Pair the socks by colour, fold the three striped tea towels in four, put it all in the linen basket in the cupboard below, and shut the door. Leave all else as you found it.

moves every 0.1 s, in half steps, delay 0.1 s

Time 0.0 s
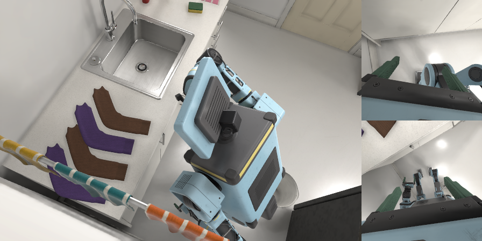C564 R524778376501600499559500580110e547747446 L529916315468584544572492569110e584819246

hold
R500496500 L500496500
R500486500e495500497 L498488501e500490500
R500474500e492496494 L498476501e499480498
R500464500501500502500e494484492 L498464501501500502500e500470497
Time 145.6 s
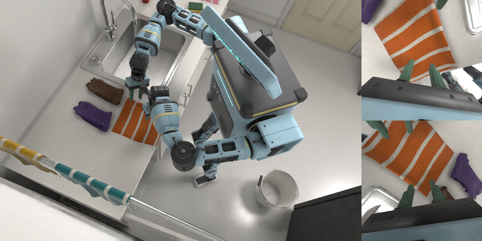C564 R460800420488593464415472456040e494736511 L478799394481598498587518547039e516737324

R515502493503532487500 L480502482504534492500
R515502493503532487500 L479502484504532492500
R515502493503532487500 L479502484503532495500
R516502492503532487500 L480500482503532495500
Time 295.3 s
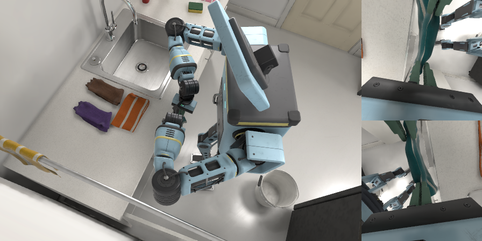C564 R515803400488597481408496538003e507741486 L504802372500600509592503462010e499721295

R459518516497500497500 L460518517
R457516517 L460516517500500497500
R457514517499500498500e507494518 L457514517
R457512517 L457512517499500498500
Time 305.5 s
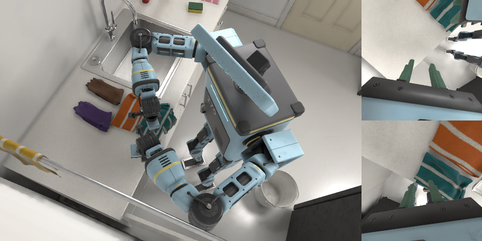C564 R481795378499600499471500596031e467730453 L473777337483598511597515517039e530711272

R503518497499532496500
R502518499499534496500
R503518497501534494500
R503520497502532496500
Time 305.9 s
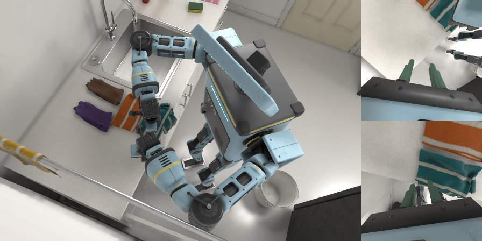C564 R482799378501600499496501600031e468734453 L473777337483598511597515517039e530711272

R505524496500532497500
R503526497499532496500
R502530499499532496500e503514500
R502536499500532497500
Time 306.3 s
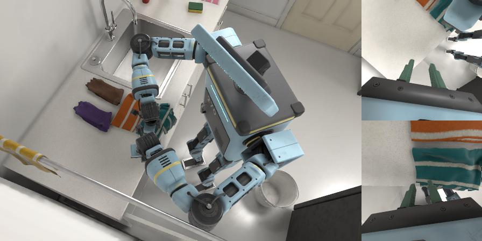C564 R483805377504600499521501598031e468738453 L473777337483598511597515517039e530711272

R502532499500526500500
R502526499500518500500
R500514500
hold
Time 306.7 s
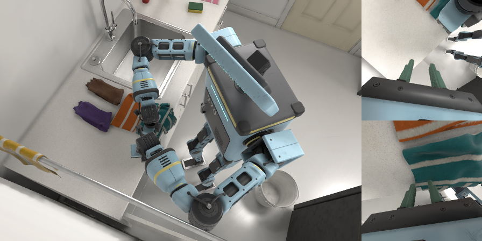C564 R483811377504600498538500593031e469741452 L473777337483598511597515517039e530711272

hold
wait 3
R501498502
hold
hold
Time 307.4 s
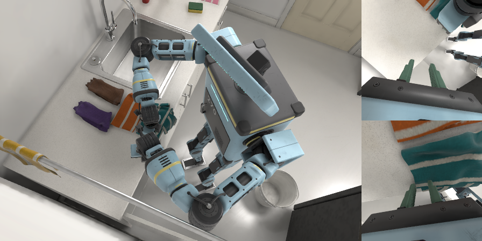C564 R483811377504600498537500593031e469741453 L473777337483598511597515517039e530711272

hold
R501508502500502500500
R501516502
R503520503
R501518502
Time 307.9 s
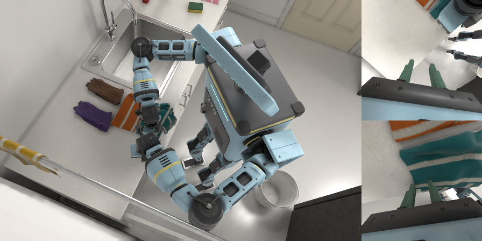C564 R483813377504600498538500592031e469743453 L473777337483598511597515517039e530711272

R500516503
R501516502
R501510502499500498497
hold
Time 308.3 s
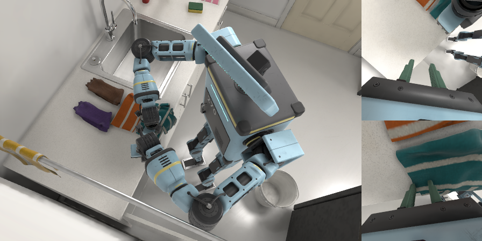C564 R483816378504600498538500592031e469744453 L473777337483598511597515517039e530711272

hold
R501510502500500500500
hold
hold
R500508500500500500495
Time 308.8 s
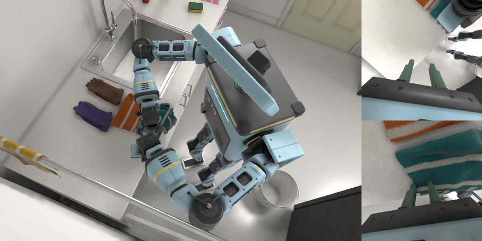C564 R483816378504600498538500592028e469744453 L473777337483598511597515517039e530711272

hold
hold
hold
R500508500499500498492
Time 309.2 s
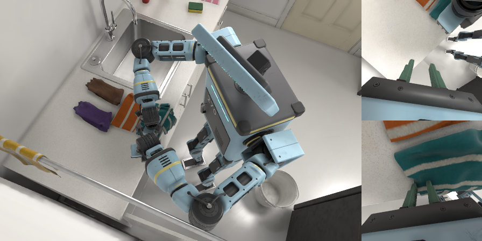C564 R484816378504600498538500592024e469744453 L473777337483598511597515517039e530711272

hold
hold
hold
R501508502500500500493
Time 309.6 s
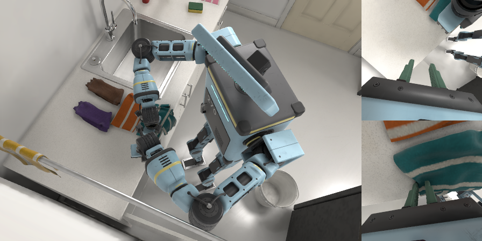C564 R483816378505600498538500592018e469744453 L473777337483598511597515517039e530711272

hold
hold
hold
R501508502500500500495
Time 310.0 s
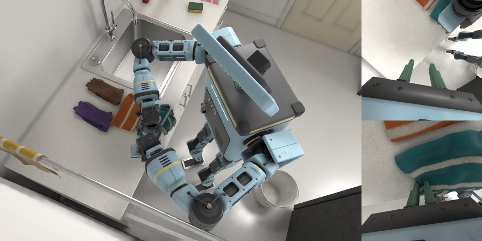C564 R483816378504600498538500592012e469744453 L473777337483598511597515517039e530711272

hold
hold
hold
hold
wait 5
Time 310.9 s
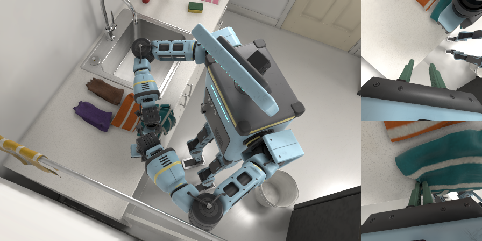C564 R483816378504600497538501592007e469744453 L473777337483598511597515517039e530711272

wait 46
R500498503
R498488504
R496480501500500500495
R497476500
R498478501
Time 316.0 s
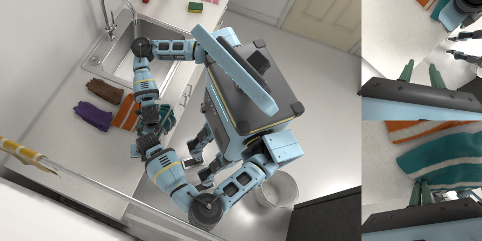C564 R483813378504600498538501592002e469742454 L473777337483598511597515517039e530711272

R497478503
hold
hold
R500502500
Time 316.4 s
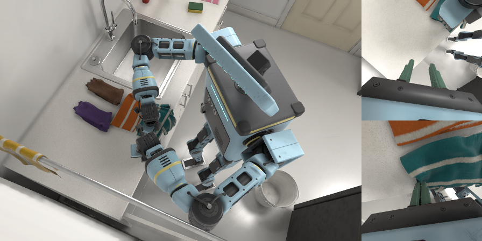C564 R482809378504600498538501592002e469740455 L473777337483598511597515517039e530711272

hold
R500500500
hold
R498498501500492500500 L500496500
R496494501500484500500e497488500 L499492498498500501500
R491490502500476500500
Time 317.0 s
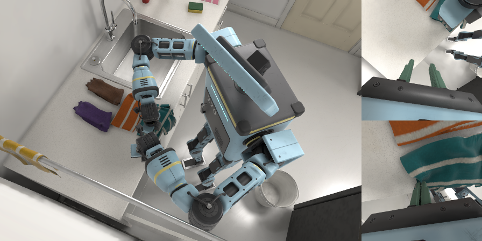C564 R482809379504600498534501594002e469739455 L473776337483598511597515517039e530710272

R491488502501468502500 L500498497
R490488503501466504500
R491488502500466503500 L499500498
R493488504500466503500 L499502498
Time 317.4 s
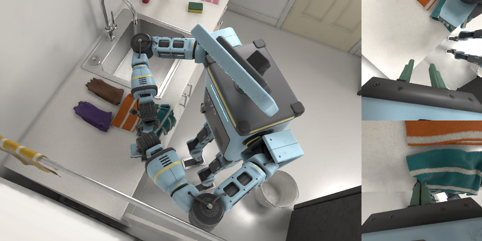C564 R480806379503600499512501599002e468737455 L473775337483598510597515517039e530710272

R490490503500466503500 L499502498
R490490503501466502500
R490490503501466502500 L500500497500500500497
R490490503501466504500e500484500
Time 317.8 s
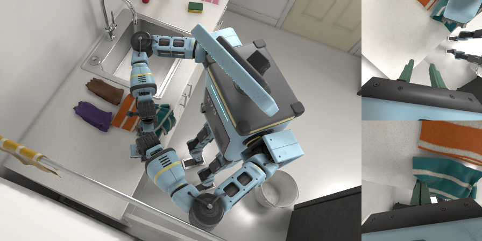C564 R478804380502600500486501599002e468735455 L473775336483598510597515517039e531710271

R490492503501466504500e500484503
R491492505500466503500e500488503
R491496505501466502500
R490494503500466503500 L499500498502496499500
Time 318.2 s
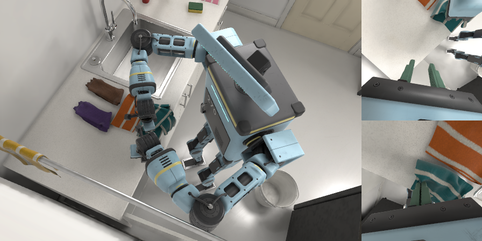C564 R476802381500600500461500592002e468732456 L473776336483598510597515517036e531710271

R490494503500466503500 L499500498502492499500
R491496502498468501500 L500502500502488499500
R490496503498468501500 L501502502500488497500
R490494503497466503500 L501502502500488497500
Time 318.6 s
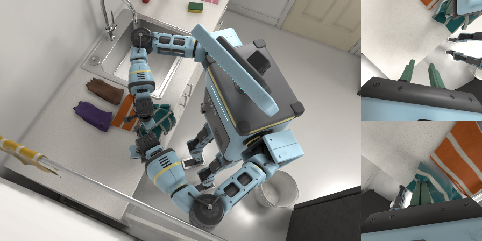C564 R474801381499600499439500579002e468732457 L473776336483598510596514524036e530710272

R491496505497466503500 L500502500500488497500
R491496505498466501500 L500502500500488497500
R490496503498466501500 L500502500500488497500
R488496502497466503500e501490507 L500502500499488498500
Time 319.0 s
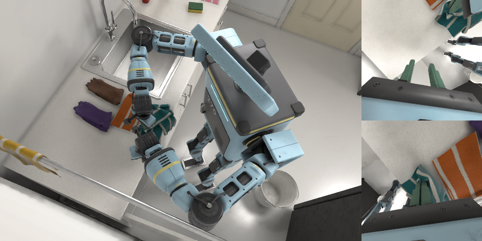C564 R472800382498600497420501561002e469731460 L473776336484598509594512532036e530710272

R490496503497466503500 L501504502499488498500
R493496504498466501500 L501504502502488499500
R491496502498466501500 L501502502502488499500
R490496503498468504500 L501502502500488497500
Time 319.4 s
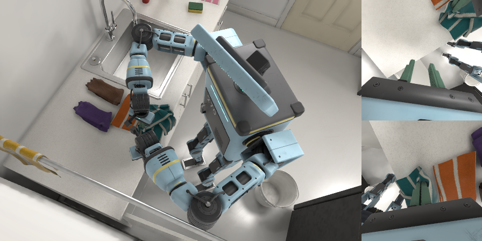C564 R470799383499600495407501538002e469730462 L473777336485599508591511541036e529710273

R490498503498468504500 L501504502500490497497
R490498503498466501500 L501504502500488497500
R490498503498466501500 L501504502502488499500
R490498503498466501500 L501504502502488499500e499494506
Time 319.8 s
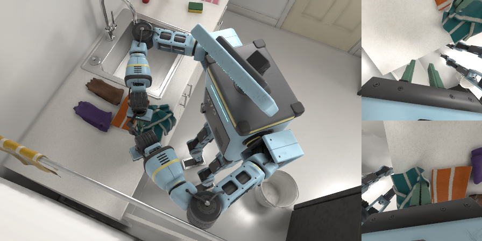C564 R467798384499600493401500513002e469730463 L473777337486599506587509549033e529710274

R490500503498466501500 L501506502500488497500
R490500503497466500500 L501504504500486497500
R489502506497466500500 L502508506502486499500
R488500505497466500500 L503506510502486499500
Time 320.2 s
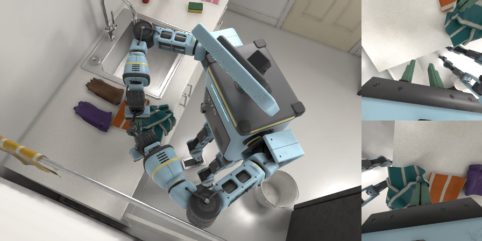C564 R465798384501600491401500487002e470730465 L473779337487599506582507557033e528710275

R488500505496468498500e501496507 L506508513503484497500
R488500505496468498500 L507510518503484497500
R487500503496466498500 L507510521502486499500
R487500503496466498500 L506510523502486499500
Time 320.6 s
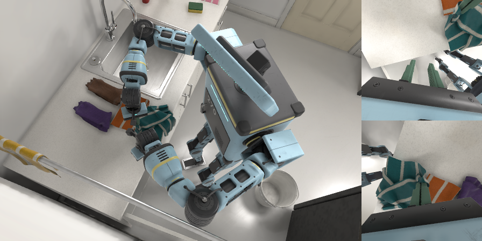C564 R463798385505599489407500463002e470730467 L475780341488599506575505566033e526711277

R488502505497466500500 L509512526502484499500
R488502505497466500500 L510514528502484499500
R487500503496466498500 L510514531502484499500
R490500503496466498500 L511516532503486497500
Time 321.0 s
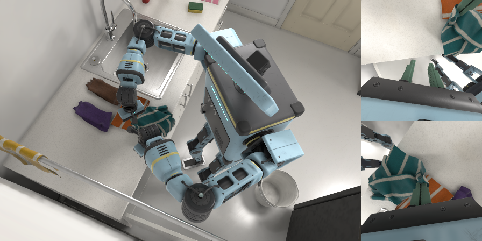C564 R460798386510599488420500440002e471731467 L477783347488599506566504575033e524712281

R490502503497466500500 L512518534503486497500e488500523
R491502502497466500500 L514520535502484499500
R493500504496468498500 L512518537502484499500
R493502504499472498500 L513524538502486499500
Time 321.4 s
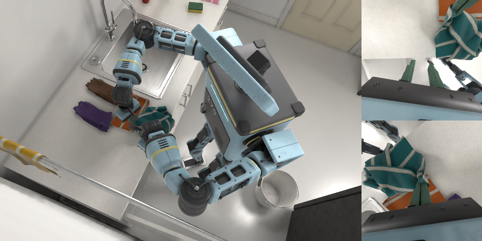C564 R458799387514598488438499422002e471732466 L479787354489599506557502582033e520712286

R494502502499476498500 L513528541503486500500
R496502501499480498500e498496494 L517534546501486502500
R496502501499484498500 L520542553501484502500
R496500501500486500500 L521550560501484502500
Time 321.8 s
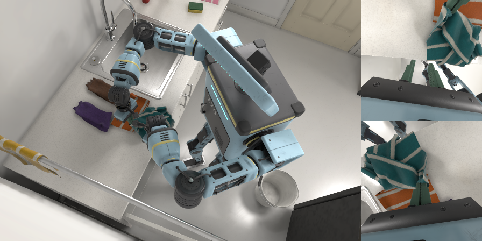C564 R457799387518598490452499412002e470732465 L483794364488599506548501588033e516716294

R497502503500486500500 L521554560501486502500
R497502503500488500500 L518544550501490502500
R497502500500492500500 L514530535500494500500
L507514518500496500500
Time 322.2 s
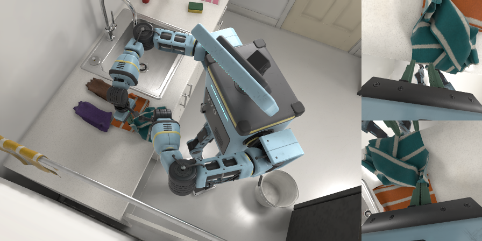C564 R456799388519598491461499408002e470732464 L487804376487599505539501592033e512722304

L501504504
hold
hold
hold
hold
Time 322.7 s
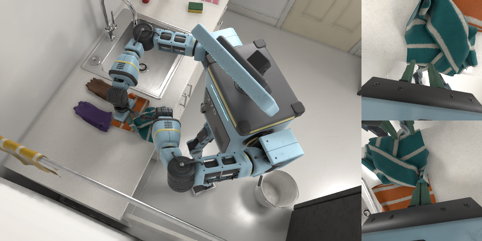C564 R456800388519598491461499408002e470732464 L487805377487599505538501593033e512723304

L501498502e500492503
R500502500 L503498500
hold
hold
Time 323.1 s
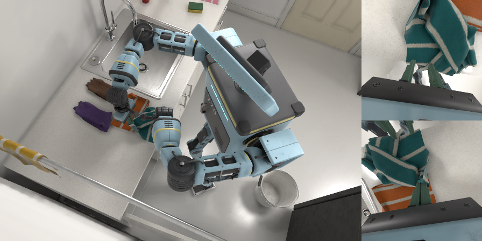C564 R456800388519598491461499408002e470732464 L488805377487599505538500593033e512722305

hold
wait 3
L494514492500492500500
L486528483500484500503
L484534477500482500500
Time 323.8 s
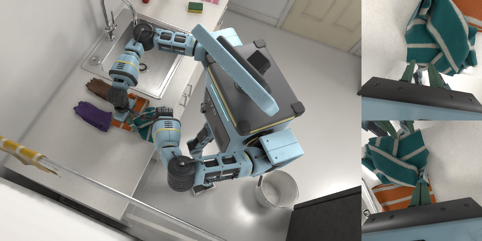C564 R456800388519598491461499408002e470732464 L487807376486599504534501594033e512724304

L485530479500484500500
L490524488500490500500
L497520497
L500518500
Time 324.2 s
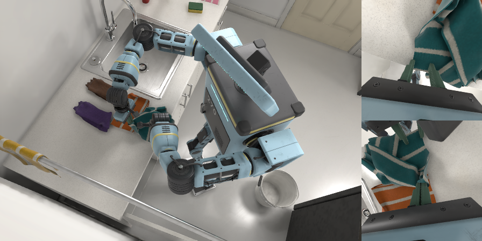C564 R456800388519598491461499408002e470732464 L484813372486599503525500597036e512727303

L500516500
hold
hold
hold
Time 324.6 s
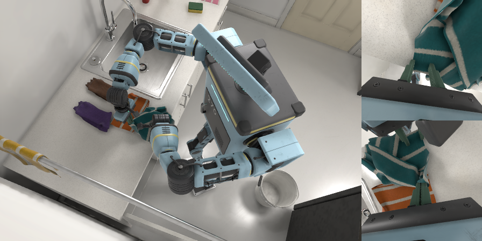C564 R456800388519598491461499408002e470732464 L484815373486599503525500597036e512728303

hold
L502510499500500500492
hold
hold
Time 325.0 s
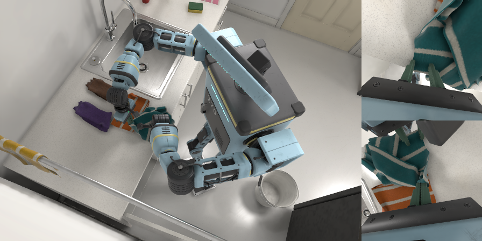C564 R456800388519598491461499408002e470732464 L484815373486599504525500597029e512728303

hold
L499510498499500498494
hold
L500508497498500501493
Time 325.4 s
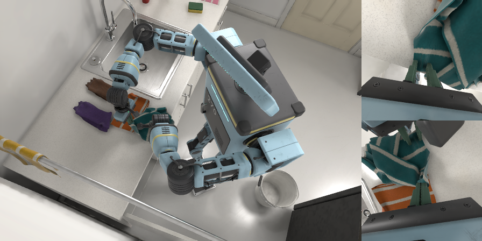C564 R456800388519598491461499408002e470732464 L484815373487599504525500597023e512728303

hold
L502508499500500500494
hold
L500508497499500498496
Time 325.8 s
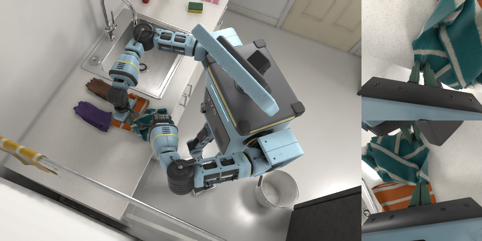C564 R456800388519598491461499408002e470732464 L484815373486599504525500597012e512728303

hold
hold
hold
hold
L502506499
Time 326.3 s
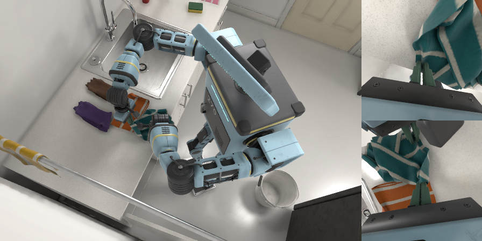C564 R456800388519598491461499408002e470732464 L484815373486599504525500597006e512728303

hold
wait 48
L500504497
L500502497
L502502499500500500495
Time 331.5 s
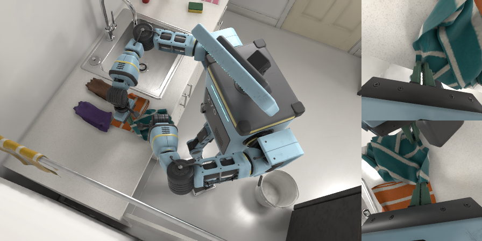C564 R456800388519598491461499408002e470732464 L484814373486599503525500597006e512728303

hold
hold
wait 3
R495496491497500500500 L496488493498500501500
R489490480496500501500 L494472484496502501500e502472493
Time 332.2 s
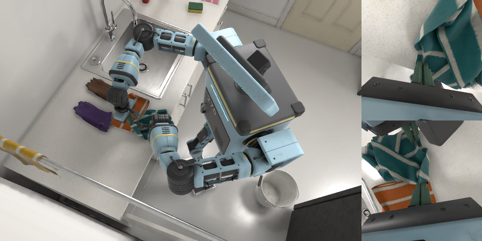C564 R456800387519598491461499408002e470732464 L484814372486599503525500597002e513728303

R484484471495500504500 L488454476493504501500e504458489
R482478466494500505500 L487444472491506502500e506456485
R480474467493500504500 L489440470491506502500e509458482
R480470467493500504500 L487440472491506502500e510458484
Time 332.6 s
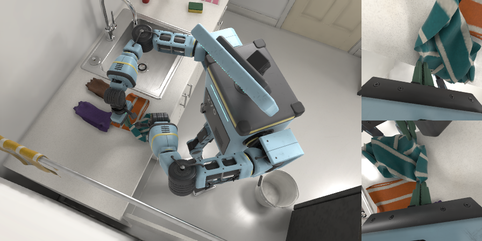C564 R452796381517598487461494408002e469731459 L482804367485599499528506596002e514719300

R480466470493500504500 L486438473491506502500e511456485
R479466471492500506500 L488440473491504502500e513460487
R477460472492500506500 L486440473491504502500e513460487
R477452472492500506500 L484438471491504502500e514460489
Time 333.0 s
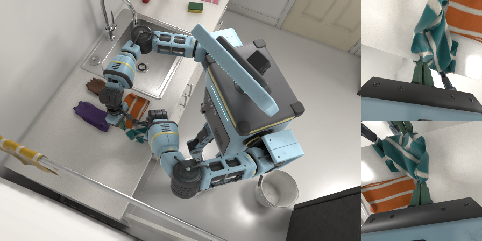C564 R447788374513597481462487409002e468728456 L479790361483598493531512594002e516709297

R480450472491500505500 L484440471491504502500e514462489
R477442472491500505500 L484436471491504505500
R477440475491500505500 L486438473490504503500
R478438479492500506500 L488438476490504503500
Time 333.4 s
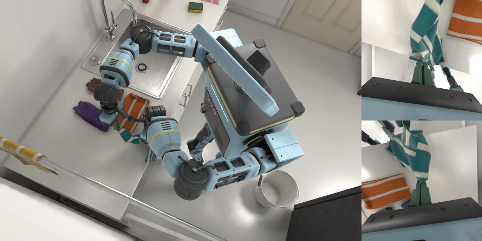C564 R442776368509596475462480410002e467724452 L476776355480597487534519592002e520701295

R479436487492500506500e502470493 L490436482490504503500
R484438493492500506500e502470499 L493436488491504502500
R484436500491500505500e502474506 L495436494491502502500
R484438506491500505500e503476510 L499436498490500503500
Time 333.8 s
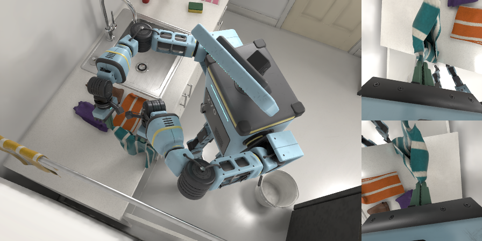C564 R438762366505595469463473411002e468718452 L473762351478596481536526590002e522694295

R484434508492500506500 L500432503490500503500
R485434510492502506500 L501434502490500503500
R485436510491502505500 L501434502490500503500e515462521
R485434510491500505500 L503434503490500503500e516460526
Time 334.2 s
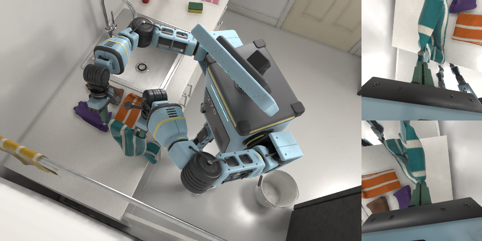C564 R434748367500593463464466413002e469712454 L474748351475593474536533587002e525685299

R486432511491500508500 L502432506490500503500e515464524
R487436513492500506500 L502436506490500503500e512470524
R490434513491500505500 L502434506490500503500e513470525
R493432514491500505500 L505434509491498502500e517468527
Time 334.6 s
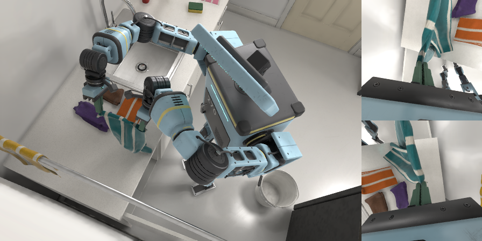C564 R431733370497590458465459416002e470707456 L474733352473591467535541584002e529678304

R496436517493500504500 L506436511491500502500
R497436518493500504500 L507436515493500504500
R498436523493502504500 L508436516493500504500
R496438524493502504500 L510438518491500502500e523466541
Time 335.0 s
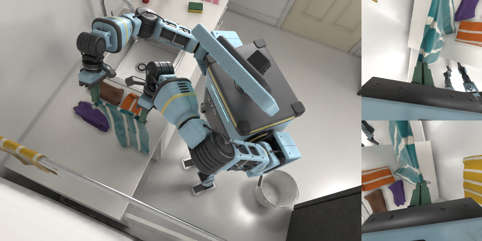C564 R430719373494588452467453418002e472703458 L475718355471588463534546582002e532672311

R498450520494500502500 L507452515493498501500e527464540
R500466516496500501500 L506466511496498501500e519476529
R496486508 L503484503e509490511
hold
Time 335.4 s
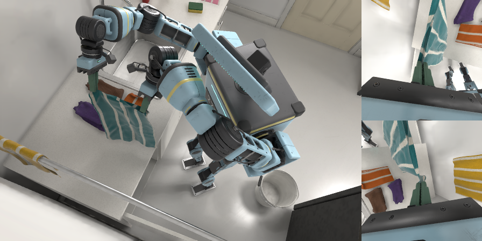C564 R431709377493585448467449420002e473700460 L477709358470586459533550580002e536667317

R496502501
hold
hold
hold
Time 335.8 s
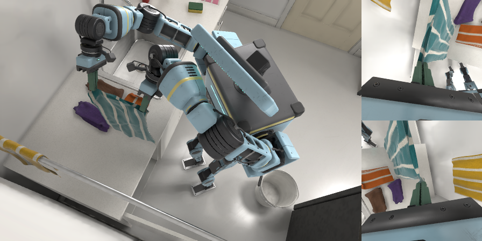C564 R431709377493585448467449420002e473700460 L476708358470586459533550580002e536667317

hold
hold
hold
hold
